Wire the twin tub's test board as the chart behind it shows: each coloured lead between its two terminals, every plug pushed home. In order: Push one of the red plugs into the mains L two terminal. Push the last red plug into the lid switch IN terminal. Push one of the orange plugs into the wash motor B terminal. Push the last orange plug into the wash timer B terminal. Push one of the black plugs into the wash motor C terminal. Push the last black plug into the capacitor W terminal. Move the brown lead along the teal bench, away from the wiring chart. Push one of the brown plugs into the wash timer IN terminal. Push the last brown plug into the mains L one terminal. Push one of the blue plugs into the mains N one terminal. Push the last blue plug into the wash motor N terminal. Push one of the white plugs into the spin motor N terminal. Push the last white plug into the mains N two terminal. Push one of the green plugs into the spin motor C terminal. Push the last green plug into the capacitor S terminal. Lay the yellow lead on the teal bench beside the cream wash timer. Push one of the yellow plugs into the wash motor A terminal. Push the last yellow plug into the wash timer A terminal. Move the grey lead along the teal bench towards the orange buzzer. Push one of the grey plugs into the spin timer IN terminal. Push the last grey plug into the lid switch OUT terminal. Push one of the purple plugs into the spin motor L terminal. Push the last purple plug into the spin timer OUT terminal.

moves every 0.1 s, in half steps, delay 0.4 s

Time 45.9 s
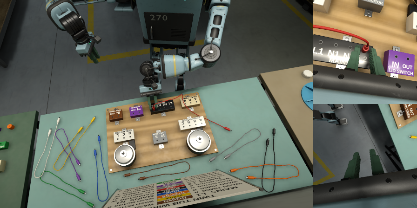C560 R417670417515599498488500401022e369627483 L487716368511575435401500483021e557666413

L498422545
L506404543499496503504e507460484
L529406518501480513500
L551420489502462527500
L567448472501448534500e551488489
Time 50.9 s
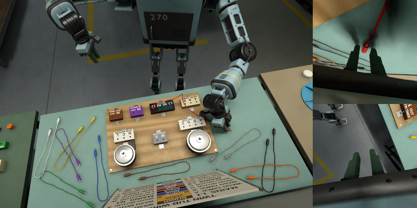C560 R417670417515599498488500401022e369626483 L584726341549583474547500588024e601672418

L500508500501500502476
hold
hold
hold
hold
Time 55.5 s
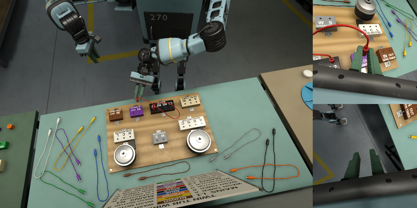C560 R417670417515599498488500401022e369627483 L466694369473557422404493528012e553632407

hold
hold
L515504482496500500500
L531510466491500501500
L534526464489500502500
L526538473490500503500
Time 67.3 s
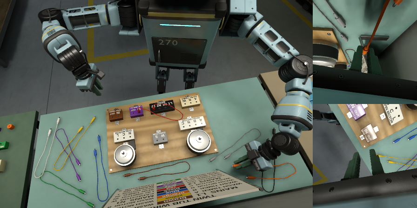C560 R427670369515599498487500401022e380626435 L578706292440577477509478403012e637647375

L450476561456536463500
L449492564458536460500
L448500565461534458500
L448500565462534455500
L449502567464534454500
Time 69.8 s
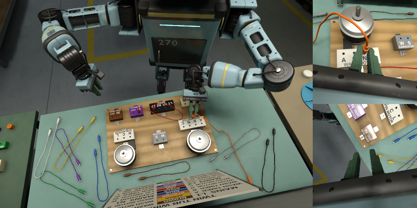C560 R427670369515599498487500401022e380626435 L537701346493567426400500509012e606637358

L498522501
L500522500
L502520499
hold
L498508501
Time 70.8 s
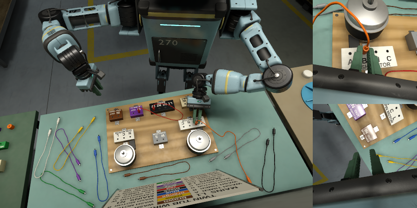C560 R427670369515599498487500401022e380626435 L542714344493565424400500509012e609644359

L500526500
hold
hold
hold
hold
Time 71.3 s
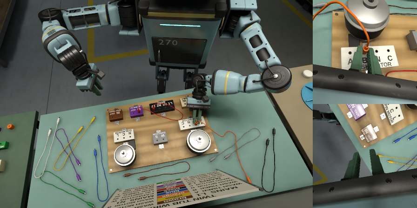C560 R427670369515599498487500401022e380626435 L542715344492564424400499509012e609645359

L500510500
L501504502506500499510
L501502502504500500507
hold
hold
L498494501
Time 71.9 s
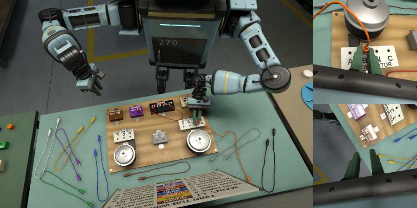C560 R427671369515599498487500401022e380626435 L542715344492564424400499509012e609646359

L495474507
L492448514501500502504
L497420499502494508500
L506404478505484516500e532440507
L516410463505468529500e546452515
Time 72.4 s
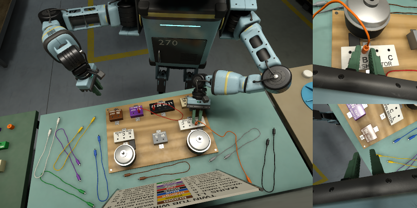C560 R427670369515599498487500401022e380626435 L542715344493565425400499509019e609645359

L525428455508454542500e554476522
L534450448508450546500
L539468445507448547500
L543482447507448547500
L543492450506448545500
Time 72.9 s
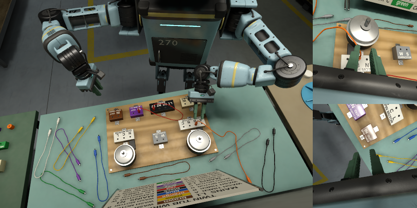C560 R427670369515599498487500401022e380626435 L542695342493566426401487497023e615634361

L541498451506448545500
L540502454504448546500
L541502455503448545500
L541502455503448545500e521512516
L539502456503446545500
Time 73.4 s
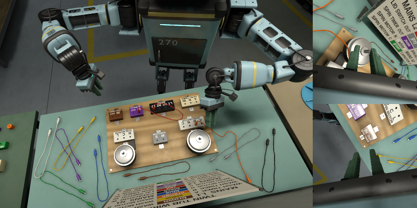C560 R427670369515599498487500401022e380626435 L553687328499569428428449452023e629636368

L539502456500446544500
L539500459500446544500
L539502459500446544500
L538502457500446544500
L539502456499446542500
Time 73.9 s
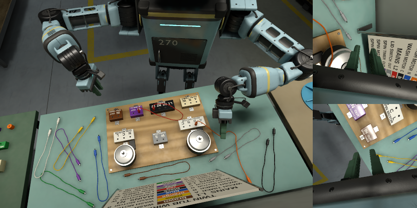C560 R427670369515599498487500401022e380626435 L564687316504572431485432428023e636641373

L541502455497444543500e503508505
L539502456496444541500
L541506455496444541500
L540514454496444541500
L540524454496444541500
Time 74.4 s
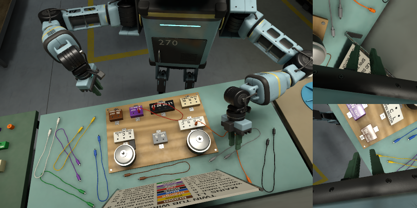C560 R427670369515599498487500401022e380626435 L574687305508574433548438438023e639645375

L537534456494444541500
L532548460493444539500
L530558464494446538500e484530496
L525564472494452534500
L519562477493458527500
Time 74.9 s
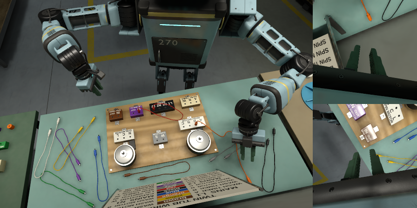C560 R427670369515599498487500401022e380626435 L585690292513576437591465478023e638650376

L514554485496474516500
L511540487498490508500
L507522492
hold
L498500501499500498500
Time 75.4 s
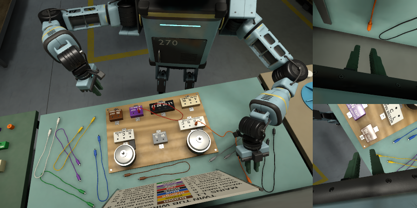C560 R427670369515599498487500401022e380626435 L593705284518578439597497525023e633659375

hold
hold
L504520491495500499500
L507538484486500496500
L511552482481500495500
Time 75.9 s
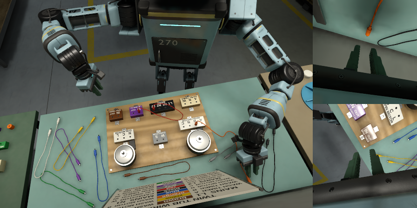C560 R427670369515599498487500401022e380626435 L594711282518577439596500529023e632661375

L510552481480500493500e487528505
L506550487485498495500e485522502
L501540495492500498500
L500532500497500499500
L502520499
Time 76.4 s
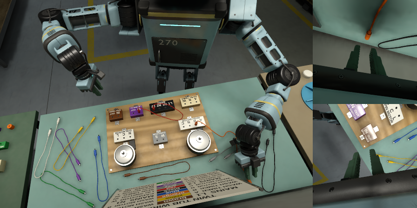C560 R427670369515599498487500401022e380626435 L595718279520571433596500529023e631665376

L500510500
hold
hold
L501508502500500500477
hold
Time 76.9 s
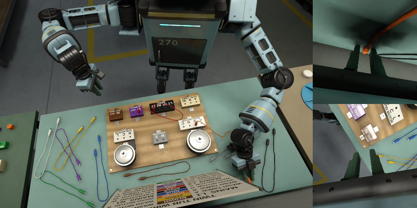C560 R427670369515599498487500401022e380626435 L596727277523566428595500530023e628670376

L500508500503500501500
hold
hold
hold
L498478504
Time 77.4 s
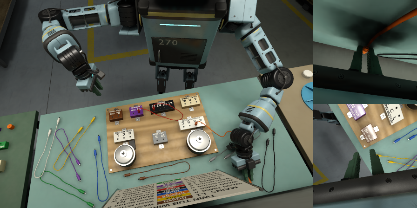C560 R427670369515599498487500401022e380626435 L596727277523565427595500530012e628670377

L494446510504502500500
L493406511513504490500
L491388517525506479500e505438474
L485378522532510472500e493428465
L479382535540514470500e483430463
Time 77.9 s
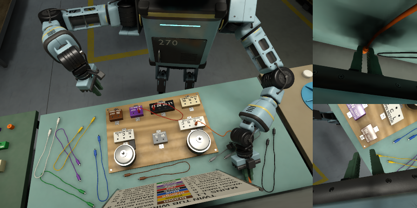C560 R427670369515599498487500401022e380626435 L596724278523566428595500530012e628670377

L464400558546516468500e473440465
L450428585553518467500e461450465
L436458604558522469500
L429484616562524471500e447468468
L426500619564526474500e442456469
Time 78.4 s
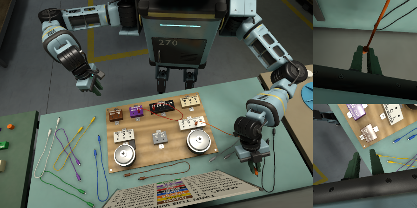C560 R427670369515599498487500401022e380626435 L592694285532577445595474517012e630654371

L426502619566528478500e438440469
L427502621569526483500e435436471
L426504624570526489500e430442476
L426500624569526495500e429446481
L425500622566524498500e426448488
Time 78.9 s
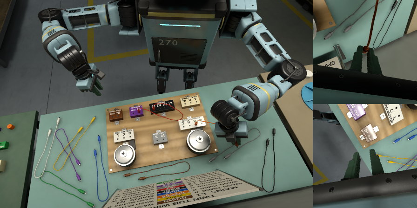C560 R427670369515599498487500401022e380626435 L574687313545587481584452476012e618643362

L427512621561520501500e422458490
L431522612553516504500e423468494
L442538596544512504500e432494495
L454548576534508506500e451524496
L468548553521504504500
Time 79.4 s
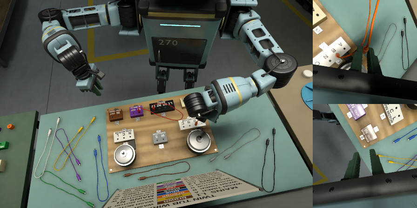C560 R427670369515599498487500401022e380626435 L554688345551583522570475433012e600628357

L479538535509502504500
L488522519
hold
hold
hold
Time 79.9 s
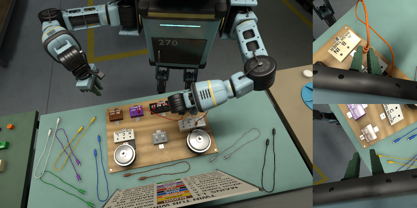C560 R427670369515599498487500401022e380626435 L541698366551575542564499423012e585629355

hold
hold
hold
hold
hold
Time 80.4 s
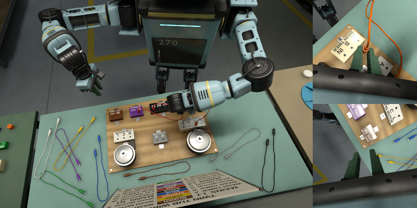C560 R427670369515599498487500401022e380626435 L540700367550576542564500423012e584631355

hold
hold
L494504522501500497500
L488512544502500496500
L488528546505502497500
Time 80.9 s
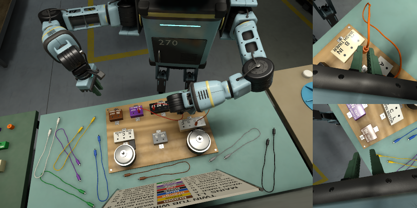C560 R427670369515599498487500401022e380626435 L540700367550576542564500423012e584631355

L491540536503500498500
L495544519
L500538507
L500530500
L500522500e492508502
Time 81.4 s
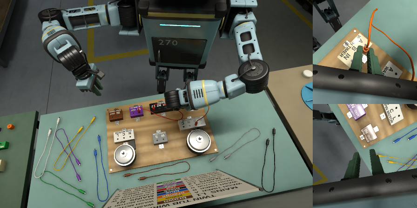C560 R427670369515599498487500401022e380626435 L538704375552574543563501422012e581633355

L500520500
L500518500
L503514501
L503510501500500500500
hold
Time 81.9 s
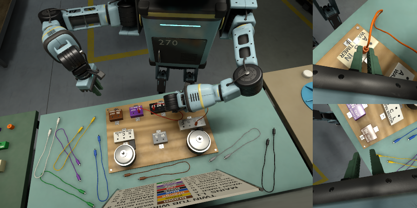C560 R427670369515599498487500401022e380626435 L538712376552574543564500423012e579639356

hold
L502512499
L502518499
L502522499
L502520499
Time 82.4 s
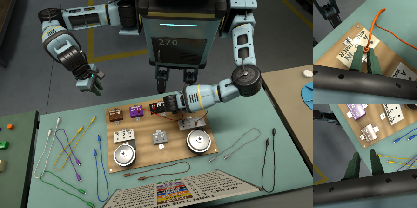C560 R427670369515599498487500401022e380626435 L538714376552573544564501423012e578640356

hold
hold
L502518499
hold
hold
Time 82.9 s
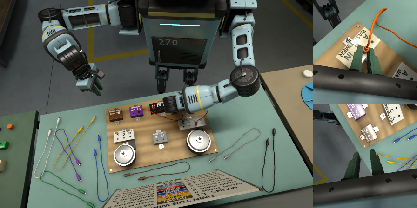C560 R427670369515599498487500401022e380626435 L538715376553572544564500423012e577641356

L500510500
L499502498498500504510
L499500498498500504507
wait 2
L499496498
L489480490
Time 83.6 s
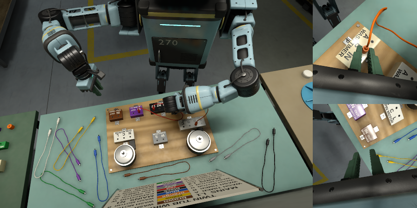C560 R427670369515599498487500401022e380626435 L538715376553573544563500423021e577642356

L476460479
L462436471
L462418474502500499504e473454502
L480402493e488426503
L505404520e509414504
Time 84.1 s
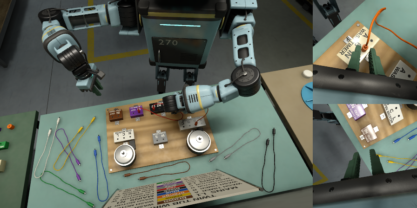C560 R427670369515599498487500401022e380626435 L536712375552574543564500423019e578640356

L522422542e525428504
L528452553
L526472549
L519484537
L509494520
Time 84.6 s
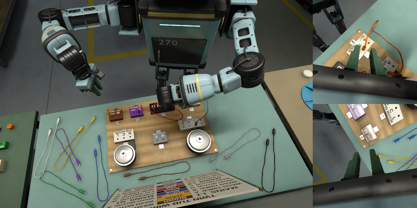C560 R427670369515599498487500401022e380626435 L532689374552574543563500423023e574625357

hold
hold
hold
B499498496
B497492484
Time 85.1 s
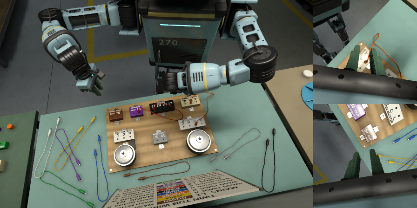C560 R427670369515599498487500401022e380626435 L537684383552573543564500423023e580618357

B495484468
B492477454
B490472444
B489470440
B489471441
L503500501 B491475449
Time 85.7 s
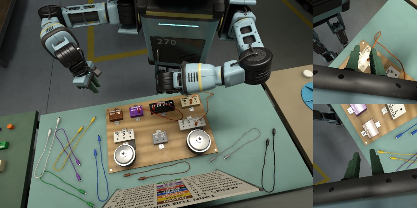C560 R422670374514599498483500401022e376626443 L531684384554573541560501420023e573618356

B493481461
B496488476
hold
hold
hold
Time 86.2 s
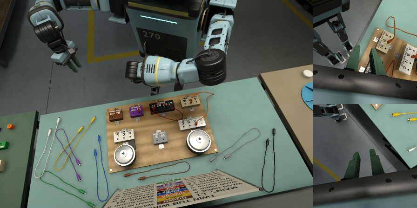C560 R393670406514599494463500407022e364626482 L502684393562573529542500409023e538618356

hold
hold
L522500487500500500506
L551502468497496499500
L577504450486482496500
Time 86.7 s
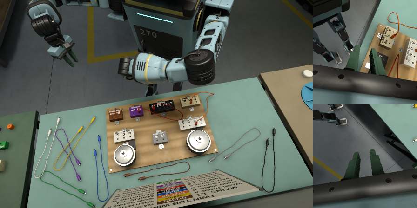C560 R389670412513599494459500409022e363626490 L498684395563573527538501408023e531618357

L593502441474468492500e598472485
L600502437465456488500e606466491
L599502440461448485500e608468499
L598504441460446486500e605474506
L593502441459446485500e600476513
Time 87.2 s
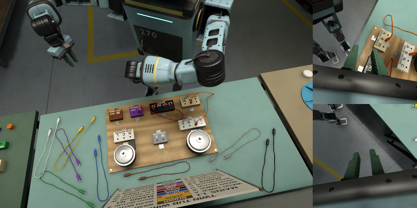C560 R389670413513599494459500409022e363626490 L507684389562574527543496410029e542617354

L588502444460444484500e591484517
L583500447460442484500e587486521
L577504450462444483500e578492522
L576502449460444484500e579504524
L577502450462444483500e581520524
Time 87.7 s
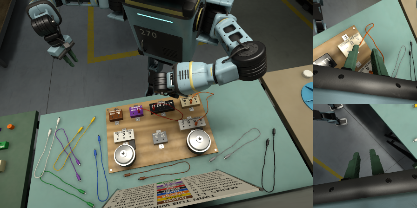C560 R389670413514599494459500409022e363626490 L533685373558576529575463445029e570610354

L578504452464444482500e575522526
L574502452465444483500e572530528
L574502452464442482500
L573502455466442481500
L574500452466442481500
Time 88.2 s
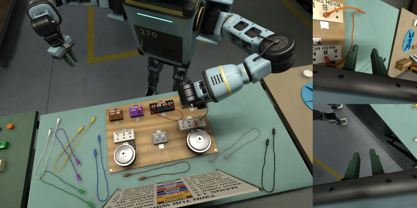C560 R388671413514599494459500409022e363626490 L555686360553578532581442507029e593610360

L574502452467442482500e547528528
L576502451467442482500
L578502452468442481500
L579502449469442479500e523520516
L579502449469442479500e520522514
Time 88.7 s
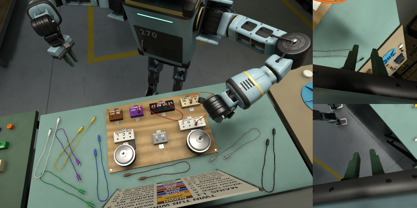C560 R389670413513599494459500409022e363626490 L575686347549580534551442563029e609616368

L581504448470442480500e511514507
L586508445470440480500e503508501
L586522445472440479500e497518495
L581546448474442478500e487524486
L574570452475446480500e480536477
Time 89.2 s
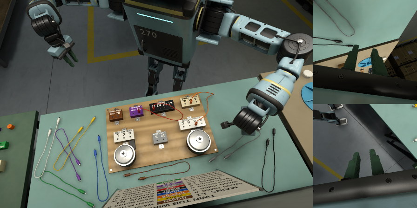C560 R389670413514599494459500409022e363626490 L596687334544582536497461592029e618623374

L555580463478454483500
L536578474483464487500
L522564482489480493500
L514548487494492497500
L506528494
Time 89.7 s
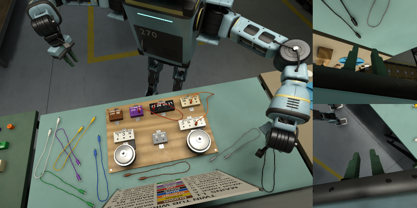C560 R389670413513599494459500409022e363626490 L619696321539584539442489581029e616628371

hold
hold
hold
L507520508504500495500
L515540517511502491500
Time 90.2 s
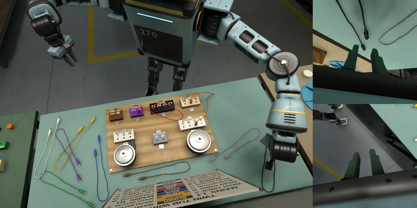C560 R389670413513599494459500409022e363626490 L625711317537584539428500569029e610635367

L519552521515502486500e476540486
L519552521514502485500e475548485
L514550515512502488500
L507542508
L501532502502500499500
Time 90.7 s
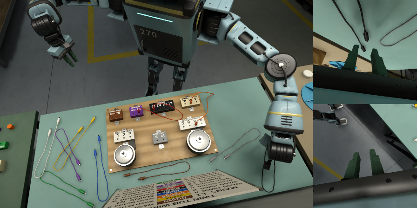C560 R389670413513599494459500409022e363626490 L627715319540582541428500570029e609638366

L500522500
L500512500
L500510500500500500472
hold
hold
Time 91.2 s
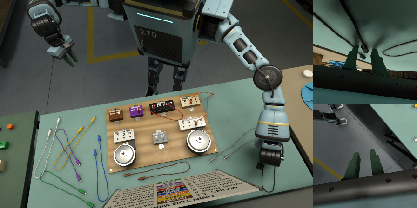C560 R389670413513599494459500409022e363626490 L630727322547574548429500570029e602648363

hold
hold
hold
L495482503
L490452503500504504500
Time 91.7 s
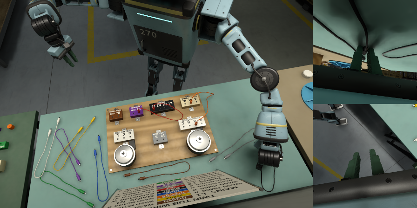C560 R388671413514599494459500409022e363626490 L630727321548574548429500570012e601649362

L488418503505524513500
L484406505513544522500
L483404503520556526500e552444537
L482414501521560525500e541456534
L478420501521562525500
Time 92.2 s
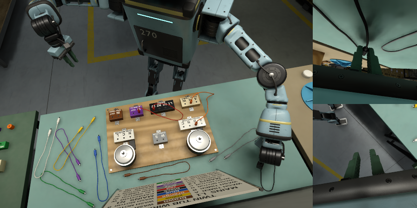C560 R389670413513599494459500409022e363626490 L628721322547575547431498572012e605645364

L473430504522562522500
L460442507523562519500
L451452508522564517500
L444464507522564515500
L439476510524564514500
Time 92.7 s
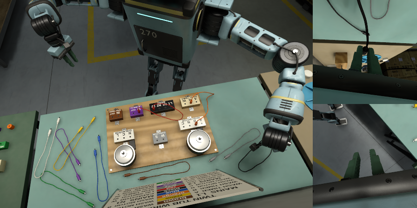C560 R389670413513599494459500409022e363626490 L623697323551580533481473595012e619632374

L437488511523564512500
L437496511523564512500e495490496
L439500510524564509500e489486490
L439500510524564505500
L439502510523566503500
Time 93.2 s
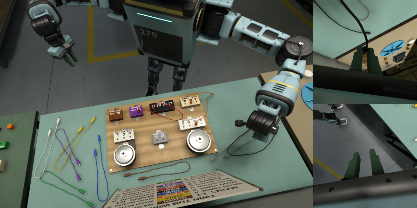C560 R389670413513599494459500409022e363626490 L609687325554582518541456580012e622629378

L439502510523566503500
L441502509523564500500
L441502509524564498500
L441502509525564495500
L439502510524566493500e470484476
